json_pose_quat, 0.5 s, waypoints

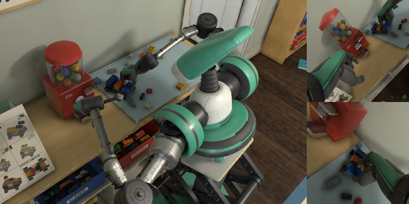R 506 12 68, 1 0 -100, 98 18 0, 15, tips 15 26 124, 15 67 125, 7 45 63, -10 43 56, -22 42 51. L 393 335 179, 0 -1 -100, -92 38 0, 29, tips 15 -17 124, 15 -77 126, 6 -44 74, -10 -40 66, -22 -39 59. Base. Camera -280 829 1140, 42 -55 -72, -75 -66 6
{"right": {"position": [0.506, 0.012, 0.068], "rotation": [0.003, 0.641, 0.767, 0.001], "gripper": 0.015, "thumb": [0.015, 0.026, 0.124], "index": [0.015, 0.067, 0.125], "middle": [0.007, 0.045, 0.063], "ring": [-0.010, 0.043, 0.056], "little": [-0.022, 0.042, 0.051]}, "left": {"position": [0.393, 0.335, 0.179], "rotation": [0.003, 0.556, -0.831, 0.005], "gripper": 0.029, "thumb": [0.015, -0.017, 0.124], "index": [0.015, -0.077, 0.126], "middle": [0.006, -0.044, 0.074], "ring": [-0.010, -0.040, 0.066], "little": [-0.022, -0.039, 0.059]}, "base": [0.000, 0.000, 0.000]}

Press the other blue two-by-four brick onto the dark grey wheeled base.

{"right": {"position": [0.506, 0.011, 0.060], "gripper": 0.000, "thumb": [0.016, 0.043, 0.120], "index": [0.017, 0.051, 0.120], "little": [-0.021, 0.041, 0.051]}, "left": {"thumb": [0.015, -0.016, 0.125], "little": [-0.021, -0.039, 0.059]}}
